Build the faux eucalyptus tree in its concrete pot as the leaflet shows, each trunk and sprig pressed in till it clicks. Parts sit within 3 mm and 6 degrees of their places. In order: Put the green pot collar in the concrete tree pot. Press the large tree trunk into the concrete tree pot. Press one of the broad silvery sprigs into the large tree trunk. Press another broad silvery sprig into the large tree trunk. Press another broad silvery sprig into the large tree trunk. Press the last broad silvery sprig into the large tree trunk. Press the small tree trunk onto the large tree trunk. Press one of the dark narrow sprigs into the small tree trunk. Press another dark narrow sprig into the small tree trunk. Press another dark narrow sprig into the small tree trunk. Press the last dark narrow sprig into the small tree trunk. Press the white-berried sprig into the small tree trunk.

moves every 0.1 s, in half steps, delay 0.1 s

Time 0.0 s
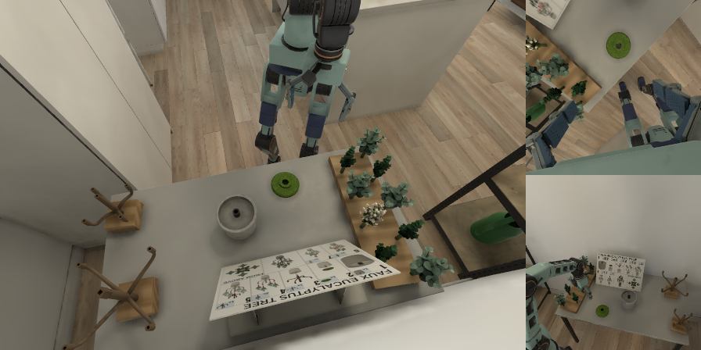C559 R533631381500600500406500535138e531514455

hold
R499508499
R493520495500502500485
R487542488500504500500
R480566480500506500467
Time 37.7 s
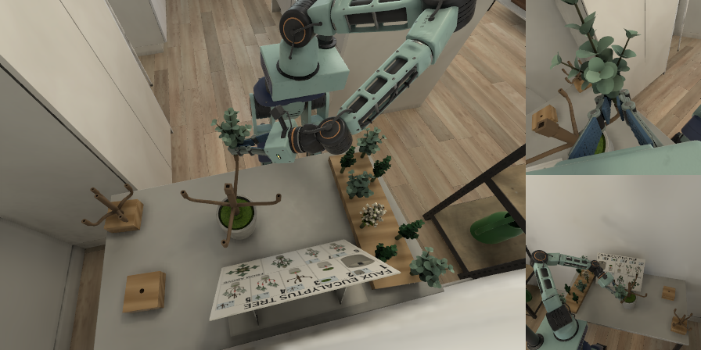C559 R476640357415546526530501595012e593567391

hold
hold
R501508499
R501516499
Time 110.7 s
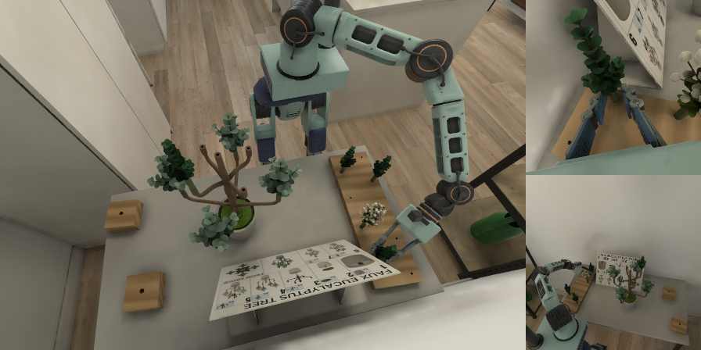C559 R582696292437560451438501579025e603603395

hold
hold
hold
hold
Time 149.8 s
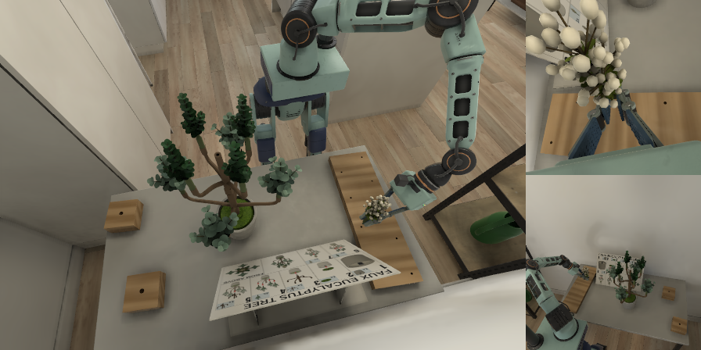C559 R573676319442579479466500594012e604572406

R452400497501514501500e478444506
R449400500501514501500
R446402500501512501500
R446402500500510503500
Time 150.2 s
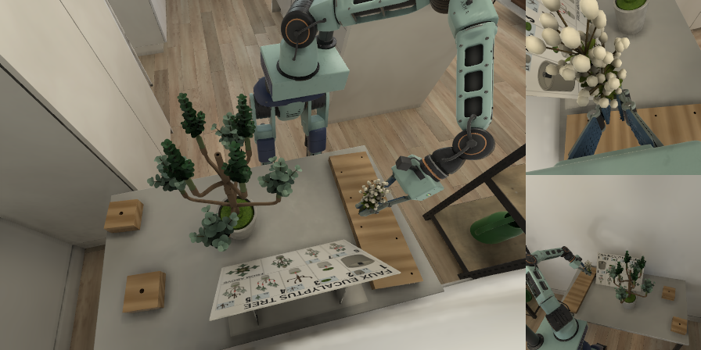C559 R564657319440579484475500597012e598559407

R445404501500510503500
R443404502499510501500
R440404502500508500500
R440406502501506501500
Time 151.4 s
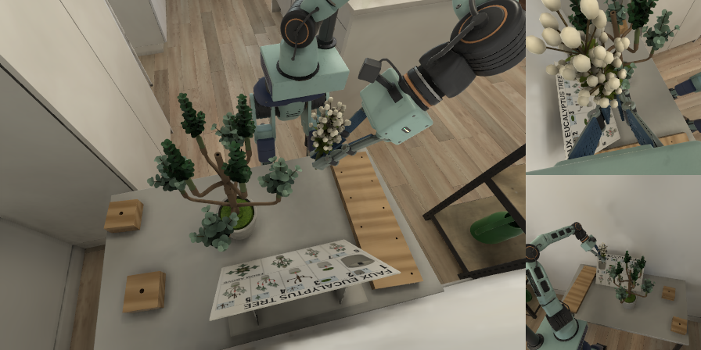C559 R519595321438579493489500599012e572528413

R412430506501506501500
R409436506501506501500
R406444509499508501500
R399458510499510501500
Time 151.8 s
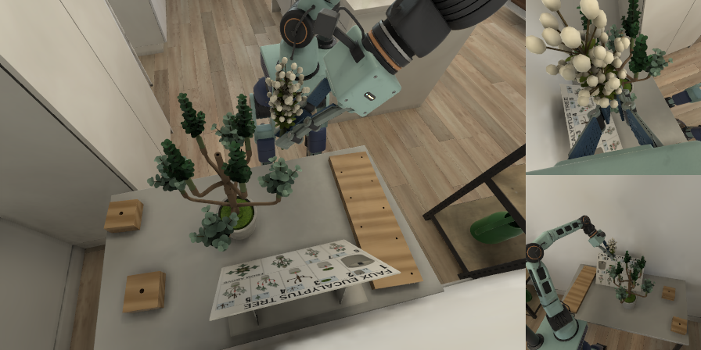C559 R502582323438579496493500600012e563524411

R396474510500510500500
R406500506500510500500
R422520505499508501500
R445542504500506503500
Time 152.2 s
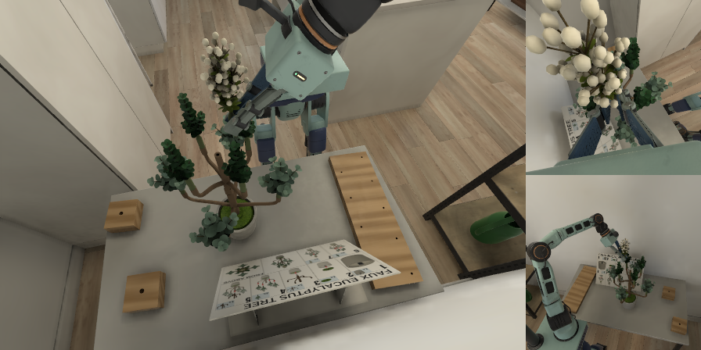C559 R481579325439579501502500600012e556523405

R464554502500504500500
R484548501500502500500
R493532501
R501516501
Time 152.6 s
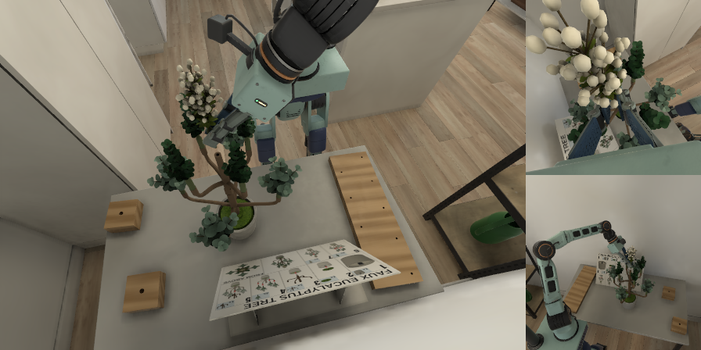C559 R474589325438579503504499600012e556525401

hold
hold
hold
hold
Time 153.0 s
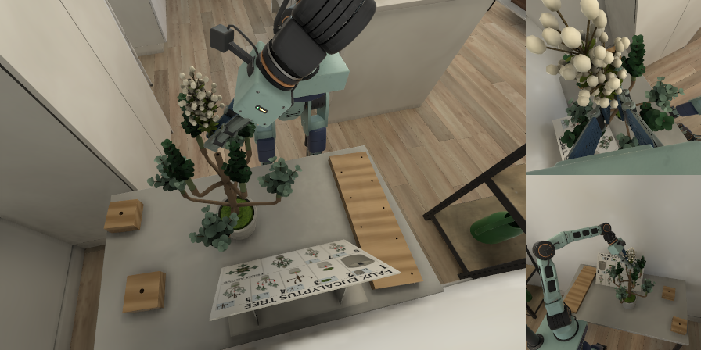C559 R474590325438579503504500600012e556525401

R499506499
R499512499
R499516499
R500516500
R500514500
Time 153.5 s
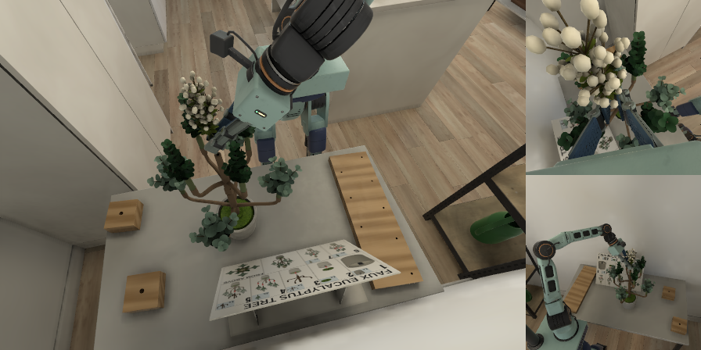C559 R473593325438579503504499600012e557526400

R500510500
hold
R500502500
hold
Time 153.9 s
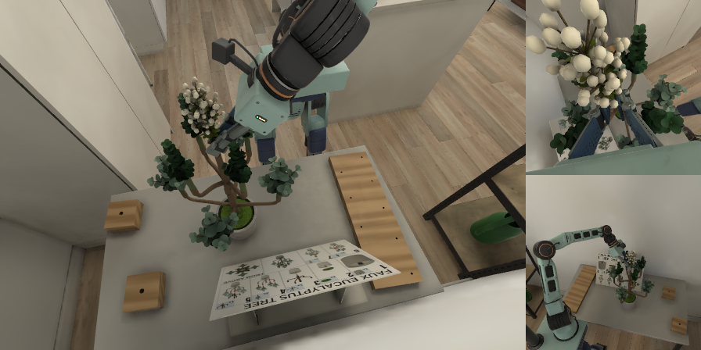C559 R474594325439579503504500600012e557526400

hold
R499508499
R499516499
R500524500
R499526501e510508491
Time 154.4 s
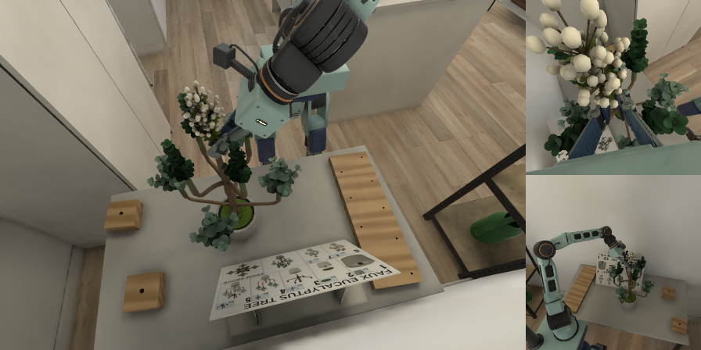C559 R474597325438578503504500600012e558527399

R497522500
R499526499
R499526499
hold
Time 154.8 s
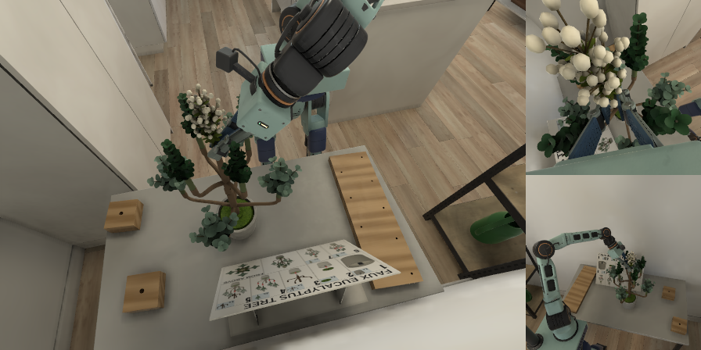C559 R474598325437578502504500600012e559528399

R497518500
R497510500
R497502500
R497496500
hold
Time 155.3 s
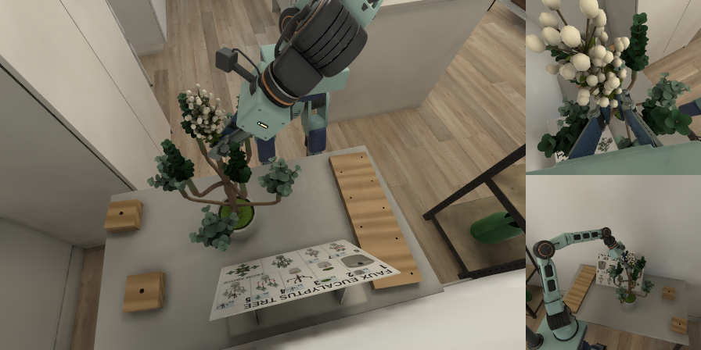C559 R474598325438579503504500600012e559527399

hold
R499498499500500500510
R499502499500500500509
hold
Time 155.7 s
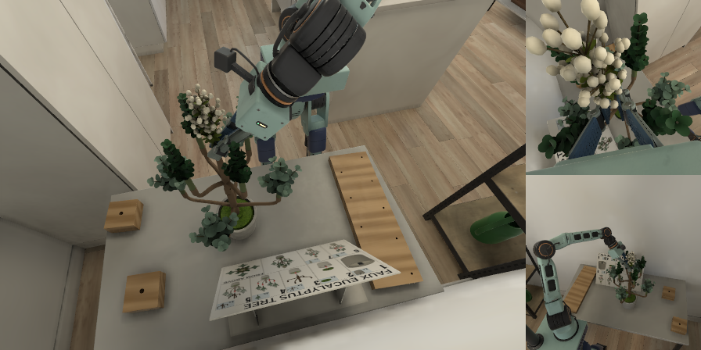C559 R474597325438579503504500600017e558527399

R500502500
hold
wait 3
R506494500
R511486501
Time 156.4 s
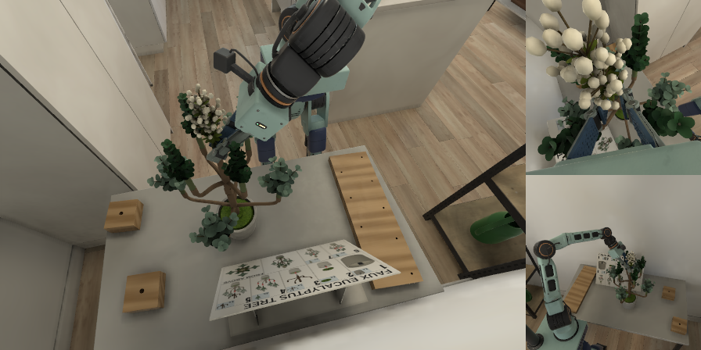C559 R474598325438579503504500600021e558527399

R521472500
R531458499
R543448497
R551444497501500504511
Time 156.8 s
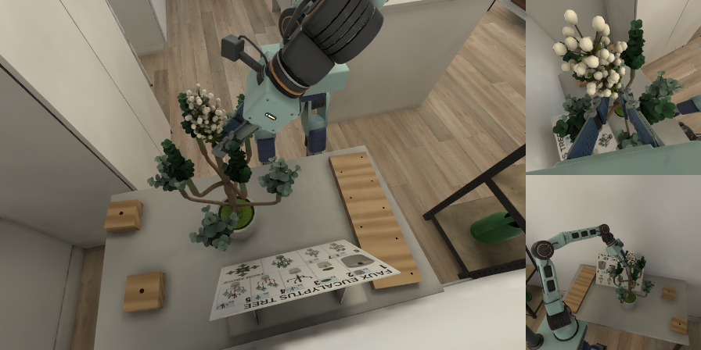C559 R481589325438579502504500600021e559526403

R554450497501502513500
R557458498502502520523
R560468495503500527500
R558474496503500530516
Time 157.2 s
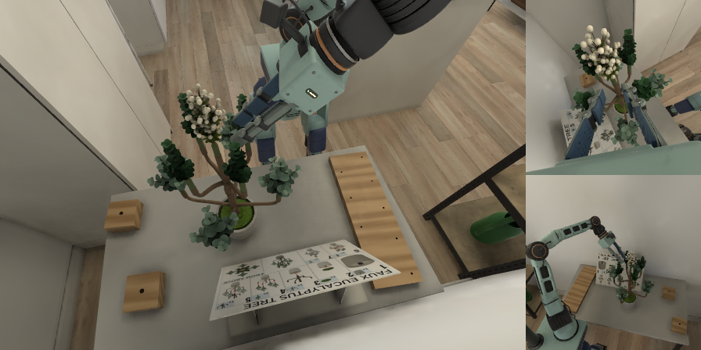C559 R493579324428570503504500600046e568529406

R554480497503500530500
R547482498501500526509
R533488498500500518500
R518492500501502513500
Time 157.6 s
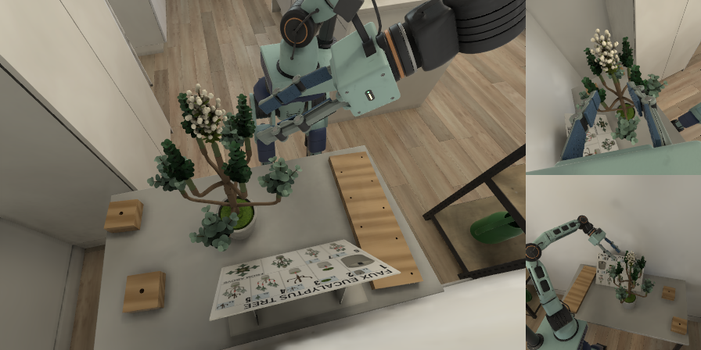C559 R503575324417556503504500600061e579535408

hold
R501500499
hold
hold
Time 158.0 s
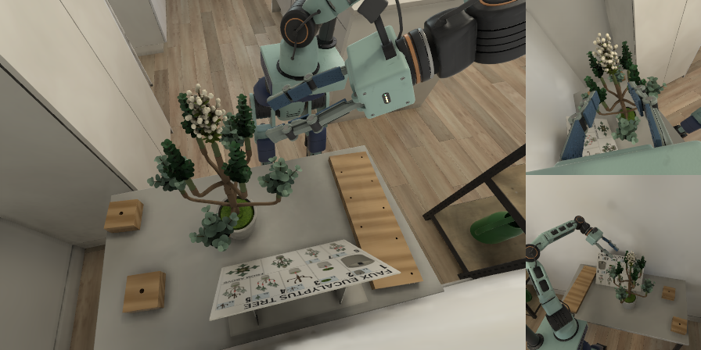C559 R504575324415553504505500600061e580537407

hold
hold
R499500501
hold
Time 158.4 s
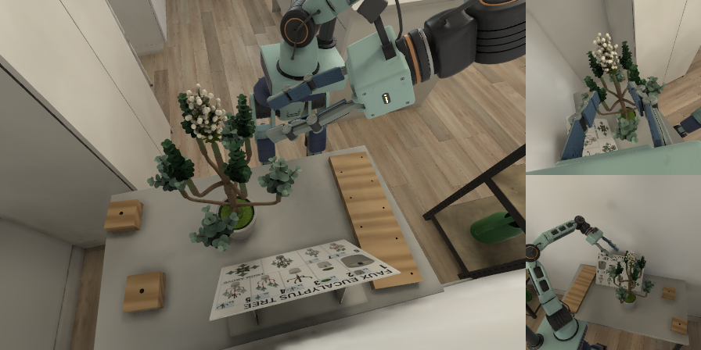C559 R504575324415553504505500600061e580537407

hold
hold
hold
hold
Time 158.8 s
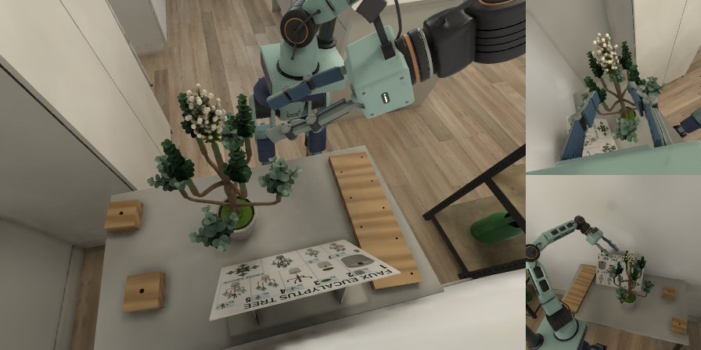C559 R504575324415553504505500600061e580537407

done
